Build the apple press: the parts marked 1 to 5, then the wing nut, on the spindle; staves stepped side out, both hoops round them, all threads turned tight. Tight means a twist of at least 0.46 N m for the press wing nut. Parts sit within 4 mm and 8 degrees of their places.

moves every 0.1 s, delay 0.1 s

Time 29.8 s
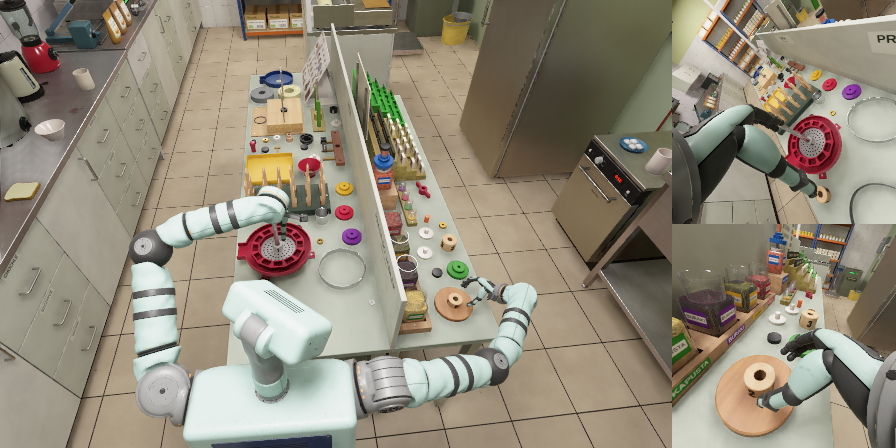C548 R614786429443582499499500600062t513502604i518577605m503576605e599740347 L465707436500600500508500400081t513510603i518411604m503410605e397673385

hold
R498499498
R495505499
R491511500500499500500t500503500i500497500m500497500
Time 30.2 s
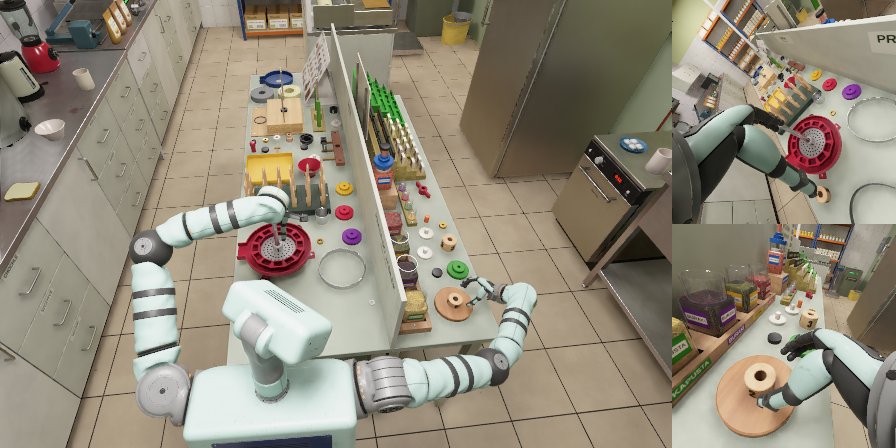C548 R614787429443582499499500600062t513502604i518577605m503576605e599741347 L465707436500600500508500400081t513510603i518411604m503410605e397673385

R488515499t500505500i500495500m500495500
R487515499t500505500m500495500
R488513499t500505500i500495500m500495500
R490510499t500505500i500495500m500495500
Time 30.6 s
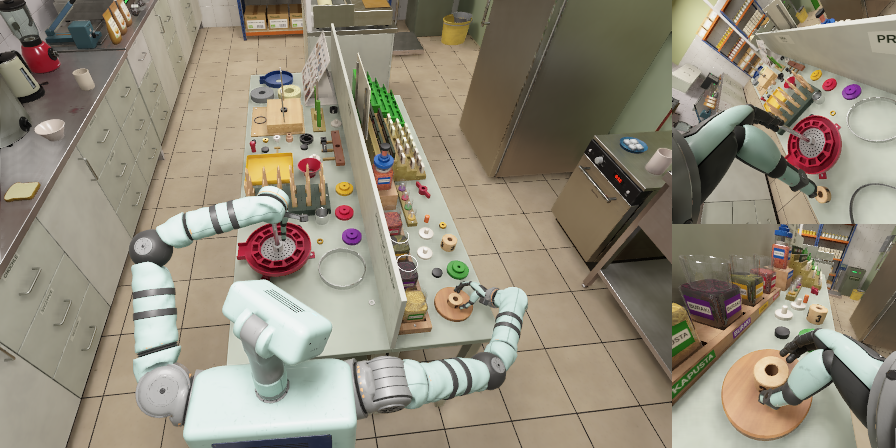C548 R609794429443582499498500600052t513507604i518572605m503571605e598745346 L465707436500600500508500400081t513510603i518411604m503410605e397673385

R494506499t500505500i500499500m500495500
Rt500505500i500501500m500495500
Rt500504500m500495500
Ri500496500m500499500
Rt500512498i499490499m500497499
